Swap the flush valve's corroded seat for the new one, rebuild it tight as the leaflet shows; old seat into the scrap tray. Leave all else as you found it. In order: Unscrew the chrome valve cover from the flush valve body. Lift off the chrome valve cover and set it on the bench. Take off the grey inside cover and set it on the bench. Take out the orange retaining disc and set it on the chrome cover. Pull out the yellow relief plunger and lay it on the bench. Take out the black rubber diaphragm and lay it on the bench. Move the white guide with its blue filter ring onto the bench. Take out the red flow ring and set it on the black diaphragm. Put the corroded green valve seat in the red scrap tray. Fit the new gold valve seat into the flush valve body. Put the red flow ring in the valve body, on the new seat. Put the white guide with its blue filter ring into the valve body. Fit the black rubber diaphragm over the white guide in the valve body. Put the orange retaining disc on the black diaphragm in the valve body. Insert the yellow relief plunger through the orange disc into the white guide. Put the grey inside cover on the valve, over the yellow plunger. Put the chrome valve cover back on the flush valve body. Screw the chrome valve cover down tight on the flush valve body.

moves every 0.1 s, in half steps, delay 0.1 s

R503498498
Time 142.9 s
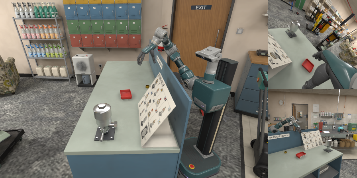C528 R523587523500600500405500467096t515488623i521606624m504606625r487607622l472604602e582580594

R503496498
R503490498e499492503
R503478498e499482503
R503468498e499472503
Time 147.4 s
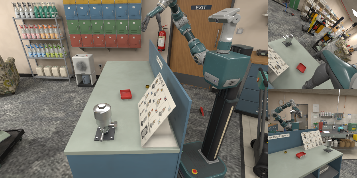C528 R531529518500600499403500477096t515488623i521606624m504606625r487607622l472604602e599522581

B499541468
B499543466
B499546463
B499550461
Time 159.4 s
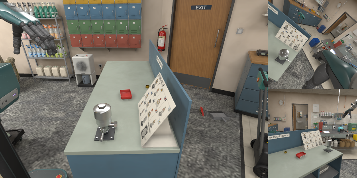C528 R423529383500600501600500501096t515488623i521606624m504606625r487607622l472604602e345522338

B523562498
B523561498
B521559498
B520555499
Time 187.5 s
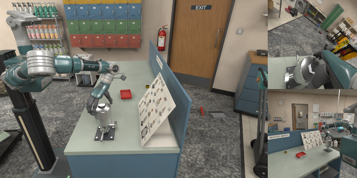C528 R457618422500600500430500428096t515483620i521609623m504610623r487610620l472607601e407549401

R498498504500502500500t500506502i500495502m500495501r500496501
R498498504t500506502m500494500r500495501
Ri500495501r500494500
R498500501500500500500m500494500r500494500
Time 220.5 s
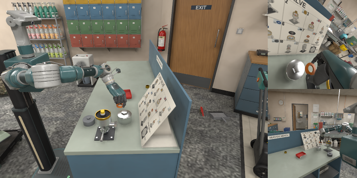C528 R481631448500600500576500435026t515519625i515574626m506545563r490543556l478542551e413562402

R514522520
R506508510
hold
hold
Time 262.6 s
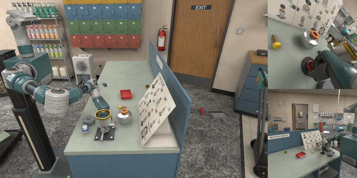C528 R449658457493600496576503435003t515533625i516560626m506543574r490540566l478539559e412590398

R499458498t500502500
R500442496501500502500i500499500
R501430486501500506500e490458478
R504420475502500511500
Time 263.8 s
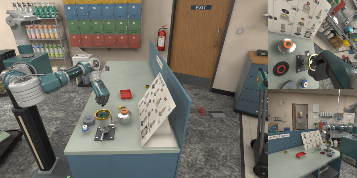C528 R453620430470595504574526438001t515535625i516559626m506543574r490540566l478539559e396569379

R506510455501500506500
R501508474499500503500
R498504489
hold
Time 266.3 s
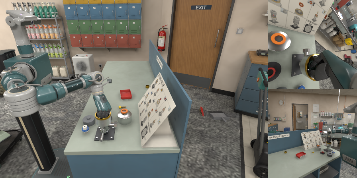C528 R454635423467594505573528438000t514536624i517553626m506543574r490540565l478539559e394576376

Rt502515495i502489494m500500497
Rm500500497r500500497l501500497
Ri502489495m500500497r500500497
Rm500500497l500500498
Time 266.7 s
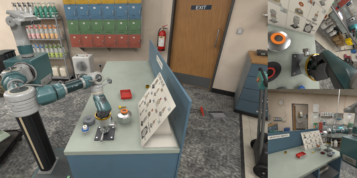C528 R454635423467594505573529438000t515538624i517553625m507543570r490540562l479539556e394576376

Rm500500497r500500497l500500498
hold
R498504501t502513496m500500497r500501497l500501498
R498506501
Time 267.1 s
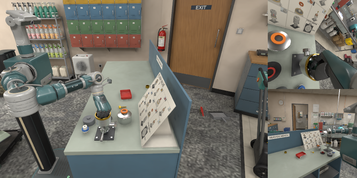C528 R454635423467594505573529438000t515537624i517552625m507543566r490540558l479540553e394576376

R498502501
R498498501t502514495m500501498r499501499l500501499
R498494501499500498500
R500492500
R500490500498500497500t502511496i502490496m500501499r500502499l500501499
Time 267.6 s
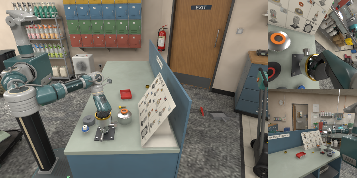C528 R454635423467594505573528438000t515538624i517553625m507544563r490541557l478541552e394576376

R501490502495500496500t501506498i501495498
R499490503493500492500t501505499i501496499r500501500
R499490503492500491500m500499501r500500501l501499501
R500492500491500489500t501504499m500499502
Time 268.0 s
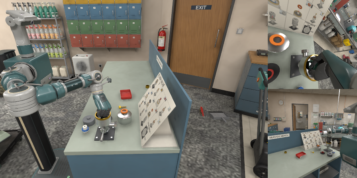C528 R455633423471596501574523437000t515538624i517554625m507545563r490543556l478542551e394575376

R500494500491500489500t501504499i501493498r500500501
R500498500492500491500e501494502
R500498500493500492500i500495498
Rt500501500i500499500
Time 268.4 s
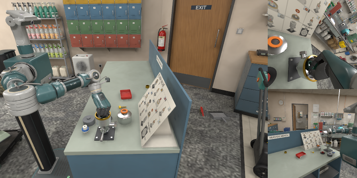C528 R455632422478597495575514436000t515538624i517554626m507544565r490542557l479541552e394574376

Rt500499500i500501500
Rt500499500i500502500
Rt500498500i500502500
Rt500498500i500502500
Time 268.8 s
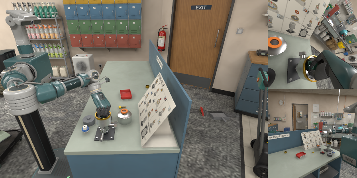C528 R455632422479598494576512436000t514537624i517556626m507544565r490542557l479541552e394574376

Ri500502500
Ri499502500m500500502r500500502l500499502
R498500504i499502500l501497503
R498504504t501500500m500497505r500497504l500499505
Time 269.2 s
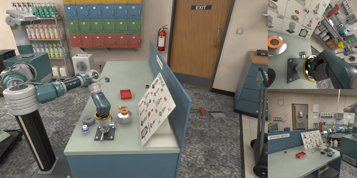C528 R455632422479598494576512436001t514535624i516558626m507544566r490542559l479540554e394574376

R497506502m500498505r500497504
R498508501r500498504l500500503
R498508501m500500502
Rt500499500m500500502r500500502l500500502
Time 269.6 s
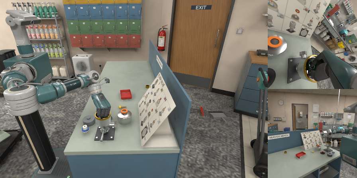C528 R455634422479598494576513436000t515535624i516559626m507542571r490539564l478539558e394575376

hold
Ri500496500m499501503r500501502
Ri501494500
Ri501493499m500501501l501500500
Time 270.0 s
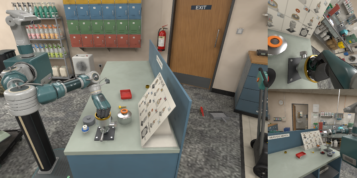C528 R455634422479598494576512436000t515534624i516556626m506542574r490540566l478539559e394575376

Rt500502500i500496499
Rt501507498i501494497m500501499r500500499l501500499
Rt501512497i502490496m500500497r500500497l500500497
R498498501t501514496i502487495m500500497l501500497
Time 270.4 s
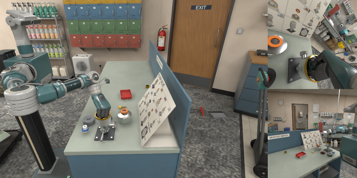C528 R455634422479598494576512436000t515537624i517552625m506543572r490540565l479539558e394575376

R497492502499500498500t500508497i501492497m500500497r500500497
R496486505497500495500t501504499i501495499m500500497r500500497l501500498
R494480506496500493500i501495498m500500497l500500498
R492476507493500492500m500500497r500500497l500500498
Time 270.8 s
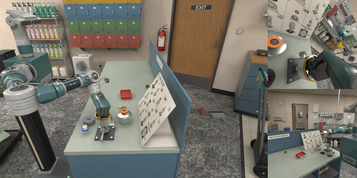C528 R455632422482598493576509435000t515536624i517552625m506543568r490540561l479539555e394574376

R491470508492500491500r500501498l500501498
R491464508493500488500t501507498i501494498m500501498r500501498
R491454505499500487500t501508497i501492497m500501498r500501498l500501498
R494452501506500490500t502509497i502491496m500501498
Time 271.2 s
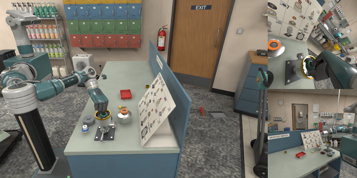C528 R454625423490599489576500435000t515537624i517552625m506544566r491541559l479541553e393572376

R496462500508500493500t502510497i502489496m500501498r499501498e481486488
R497476502506500494500t502511496i502488495m500501498l500501499
R498488504t502512496i502487495
Rr500501499l500501499
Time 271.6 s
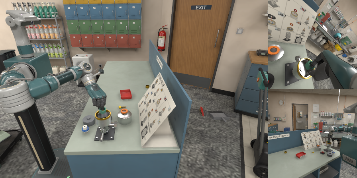C528 R454619423494600493576500435000t515537624i517552625m506545563r490542557l478542552e390570374

hold
Rt502512496r500501499
R498498504
R500494512500498500500t502510497i500490496
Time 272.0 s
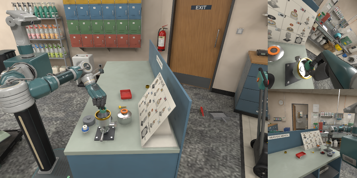C528 R454619423494600493576500435000t515537624i519551625m506545563r490543556l478542551e391570374

R503492526t502509497
R509486548499496498500i500491497
R515482570497492499500t502508498i500492497
R519484588497490499500e555484556
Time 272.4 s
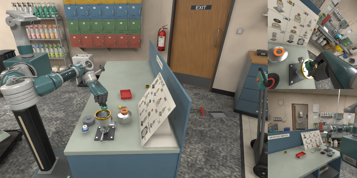C528 R456616432495600492578499438000t515537624i517552626m506545563r490543556l478542551e397568380

R521490601499490498500t503507498e560486567
R521502605499490498500e559494574
R520512606500488500500e555500579
R520522604499488498500i501493497e549506578
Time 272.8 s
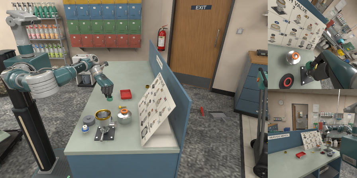C528 R462617454496600491583499444000t516537624i517552625m506545563r490543556l478542551e410566396

R521528601499490498500t501508498e546512580
R521534601499490498500e542516584
R519536602499490498500t501507498e537518587
R519534602499490498500e530518589
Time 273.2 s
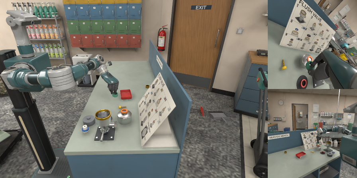C528 R467624476497599489587497451000t515537624i517552625m506545563r490543556l478542551e420569415

R521534601499488498500e524518586
R520534599499488498500
R521534601501490497500
R521534601501490497500
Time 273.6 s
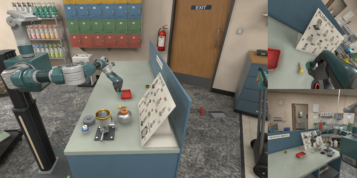C528 R472632497498599489591497458000t515537624i517552625m506545563r490543556l478542551e424574435

R521534601499490498500
R521532601499490498500e497546599
R521532601501490497500
R517530589501490497500e483550591
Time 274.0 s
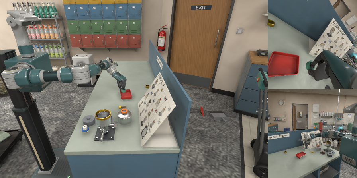C528 R478639519499599488594496465000t515537624i517552625m506545563r490543556l478542551e423582456

R515524574500492496500
R511518551501494497500
R506510531501496497500
R503504512
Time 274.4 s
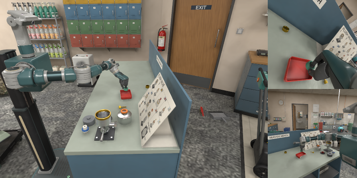C528 R481644531501599487595495469000t515537624i517552625m506545563r490543556l478542551e420588469

hold
hold
hold
hold
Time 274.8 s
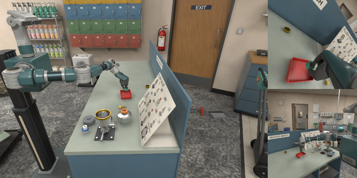C528 R481644531502599488595495469000t515537624i517552625m506545563r490543556l478542551e419588470

hold
hold
R498498497
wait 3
R499506503499500503500
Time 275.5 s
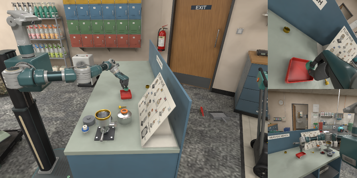C528 R481644531502599488595495469000t515537624i517552625m506545563r490543556l478542551e420588469

R503518505499500505500
R506532506500500507500
R506542506501500506500
R502542503
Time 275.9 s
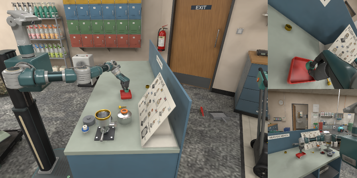C528 R482651532497599487595499469000t515537624i517552625m506545563r490543556l478542551e418592474

R500538500e490534510
R497528499
R497520499500500500500t501505498i501494498
R497508499t500502499i500498499
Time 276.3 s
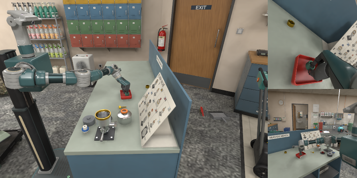C528 R482658532496599487595500469000t515537624i517552625m506545563r490543556l478542551e416597475

Rt500499500i500501500
Rt500499500i500501500
Rt500498500i500502500
Rt500498500i499503500
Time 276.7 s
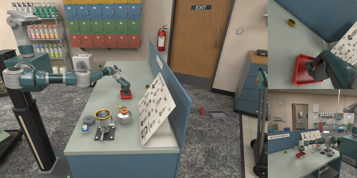C528 R482658532496599487595500469000t515535624i517553625m506545563r490543556l478542551e416597475

Rt500498500
Ri499504500m500500502r500499502l500499501
Rt500501500i499504500m500499506r500497503l500500503
Rt500501500m500499504r500498506l500499503
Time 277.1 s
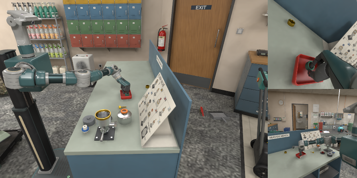C528 R482658532496599487595499469003t515533624i516558625m506545566r490541558l478541552e416597475

Rm500497505r500499504l501498506
Rm500499504r500500503
Rm500499504r500500502l500500503
R497498499r500500502l500500502
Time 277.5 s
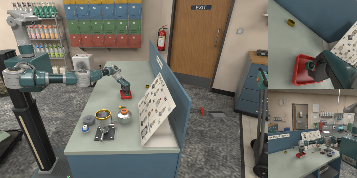C528 R482658532496599487595499469002t515534624i516559625m506543571r490540562l478540558e416597475

R497488499m500500502r500500502
R497476499m500501502r500500502
R499458498r500500502
R497448499
